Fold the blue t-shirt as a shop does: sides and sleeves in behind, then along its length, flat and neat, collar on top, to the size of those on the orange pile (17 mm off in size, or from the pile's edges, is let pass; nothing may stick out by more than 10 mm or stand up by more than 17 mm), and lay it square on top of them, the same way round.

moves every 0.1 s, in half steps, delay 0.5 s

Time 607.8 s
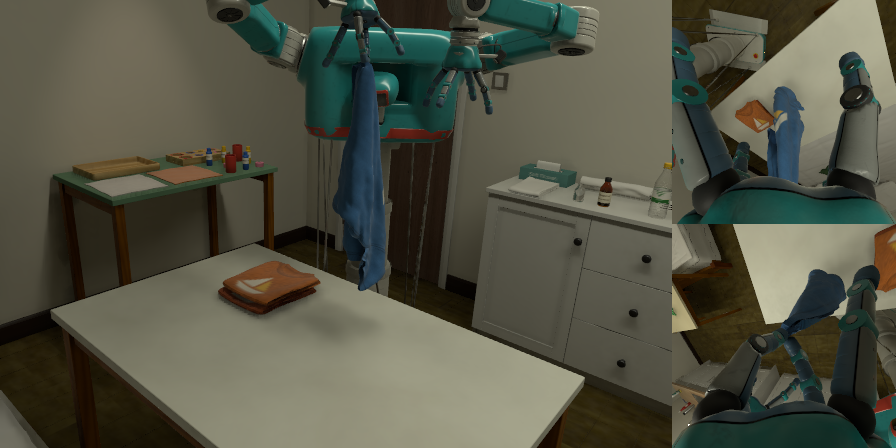C519 R513507541511591459528536589000t500497624i583500619m500509624r425500622e437479569 L565532550500600500582500443126t500572624i595500609m500427623r404500609e633491574

R502496501500506500500 L499506504494502507500t500489500m500513501
R504496501500508500500 L500510506491502510500t500489499m500512500
R504496501500512500500 L500516508488504513500t500492499m500510499
R502496499498512499500 L498522508487506517500t500494499m500510499
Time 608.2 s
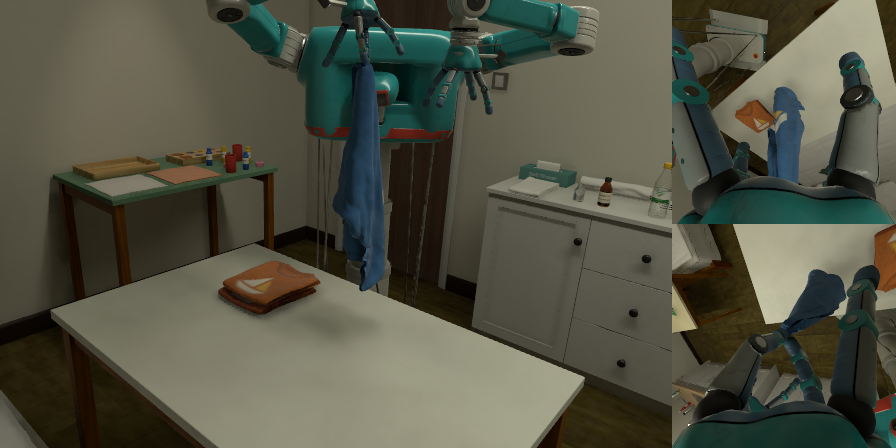C519 R513507541511591459528536589000t500497624i583500619m500509624r425500622e437479569 L565532550500600500582500443126t500572624i596500608m500427623r404500609e633491574

R504498499498512499500 L497526510484506519500t500495500m500511500
R505498497500514500500 L495530509482508520500t500495500m500512500
R505496497500516500500 L493530510480508521500t500494500m500513500
R505496497500516500500 L492532512479508523500t500492500m500512500
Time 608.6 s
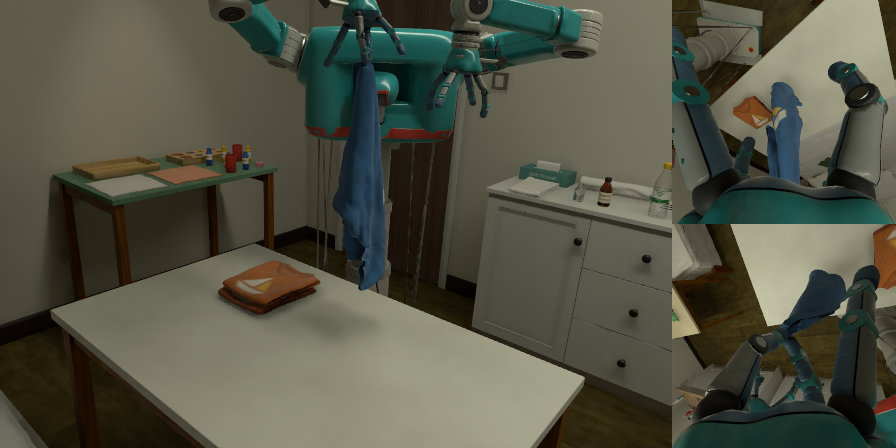C519 R514507541510591459532536588000t500497624i583500619m500509624r425500622e438478569 L565534551495600496581502442110t500562624i596500608m500439624r404500609e635493575

R506496500500516500500 L490532512481508524500t500492500m500512500
R506498500500516500500 L490532512481508524500t500492500m500512500
R505498497500516500500 L490532512481508524500t500492500m500505500
R505496497500516500500e514488502 L488534513481508524500t500490500m500505500
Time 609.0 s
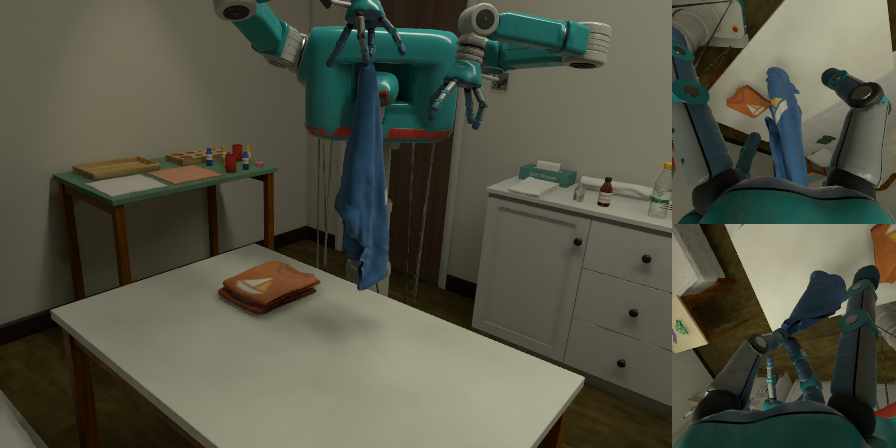C519 R515507540505591458542536583000t500497624i583500619m500509624r425500622e441477568 L563541552479596483577506436088t500554623i596500608m500452623r404500609e643498578

R504496499500514500500 L488532513479508523500t500488500m500504500
R504496499498514499500e511482505 L488532513479508523500t500494500m500501500
R504496499498514499500 L486534513481508524500t500495498i498500501m500511497r501500501
R504496499500512500500e511486505 L484534512481508524500t500497500i500500501m500501500r499500500
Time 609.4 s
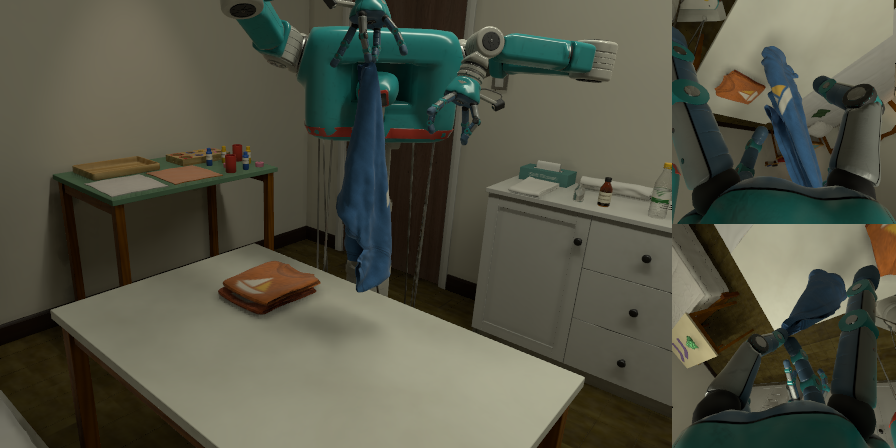C519 R516507539500591458552536578000t500497624i583500619m500509624r425500622e445476568 L561548554461587471571510431065t500545623i596500608m500466623r404500609e651507584

R502498499500510500500 L482534512479508523500t500494499m500508498r500500501
R502496499500510500500 L478534511479508523500t500486496i498500502m500517493r503500503
R502498501500508500500 L476532510481508524500t500499500i501500500m500501500r500500499
R502498501 L473534509481508524500m500493502r499500499
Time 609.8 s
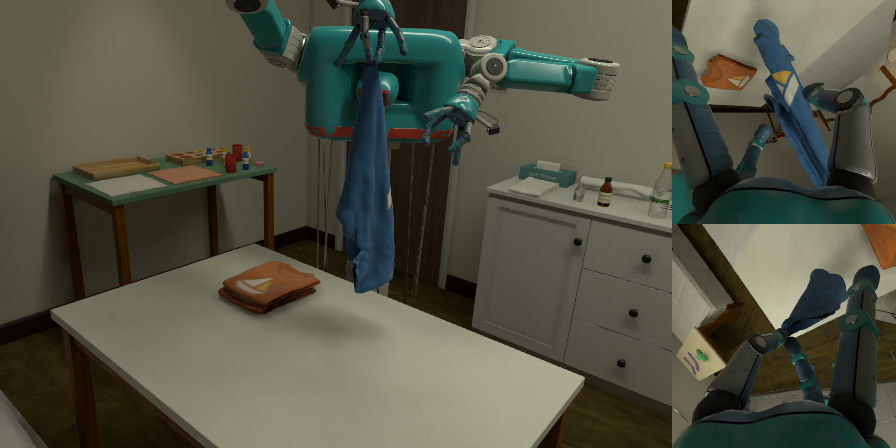C519 R517507538495591458559536572000t500497624i583500619m500509624r425500622e448473568 L558555556446576463566511426051t500534623i596500608m500469623r404500609e658518591

R499496502500502500500 L471534508480508521500t500506503e485586546
R499496502 L469534506480506521500m500492502e477592552
L465534505481506524500e471586550
L463534506481508524500e464578546
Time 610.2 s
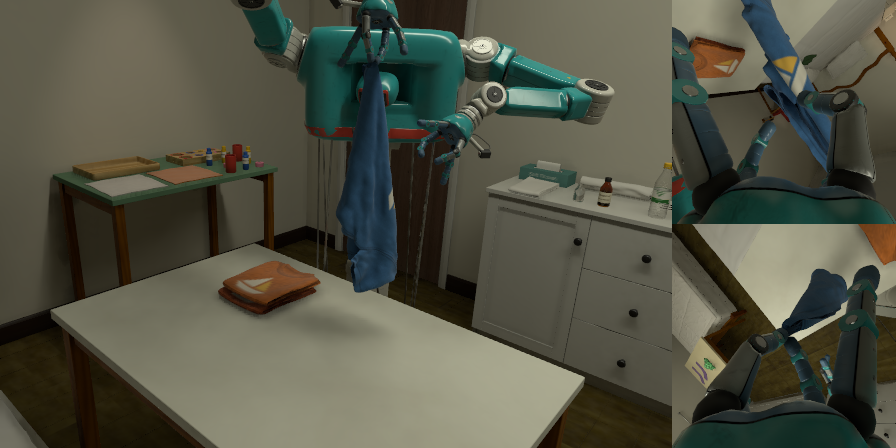C519 R518507538491591459565536566000t500497624i583500619m500509624r425500622e450471569 L553563558429556456558510419029t500524621i595500610m500482619r405500610e660532599

L462534504479508523500e462568539
L462532504481508522500e461554529
L465528505484506520500
L470524504485504517500
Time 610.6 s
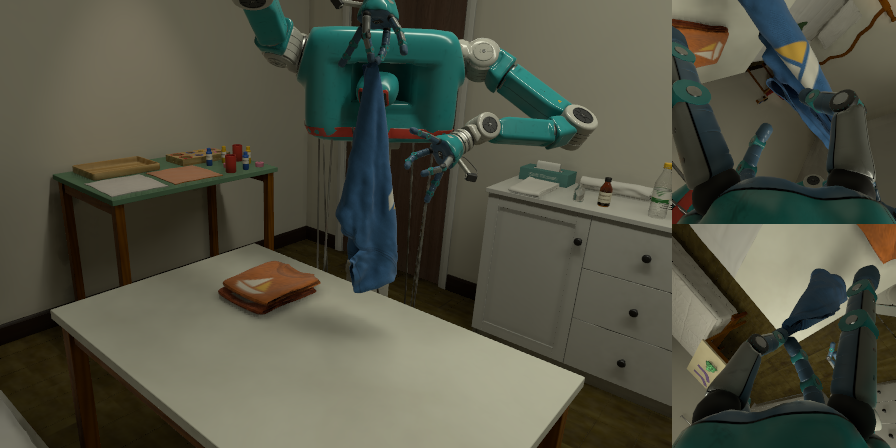C519 R518507537491591459566536565000t500497624i583500619m500509624r425500622e451471569 L546571559419536454552508415045t500530623i596500609m500472623r404500608e657550609

L472522503488504513500
L479516502490504512500
L485510502493504509500
hold
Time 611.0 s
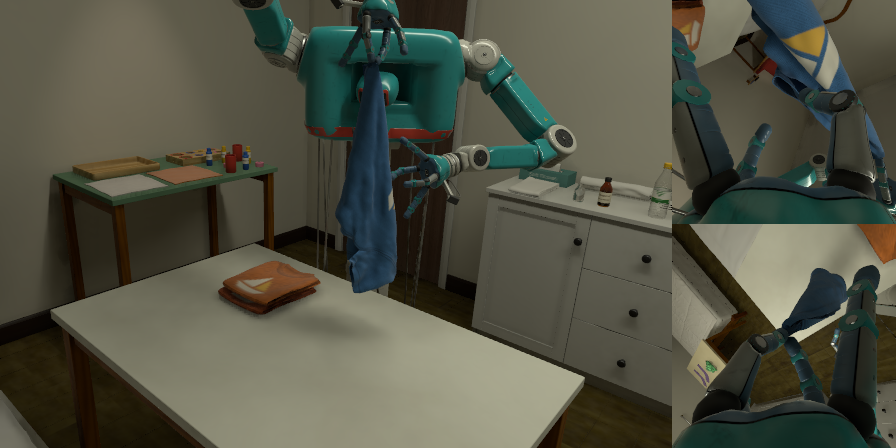C519 R518507537491591459566536565000t500497624i583500619m500509624r425500622e451471569 L537578560412514456545504411045t500529623i596500609m500471623r404500608e649565617

hold
hold
hold
L494496498t500495500m500504500
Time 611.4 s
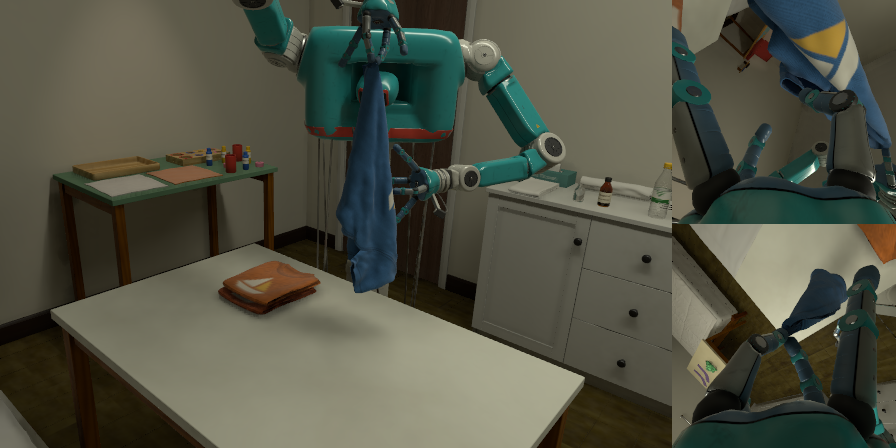C519 R518507537491591459566536565000t500497624i583500619m500509624r425500622e451471569 L532582560410501457543500410045t500529623i596500609m500471623r404500608e643570618

L490494493
L484494489t500494500m500504500
L483494487m500504500
L483494487t500494498i499500501m500507498r501500501
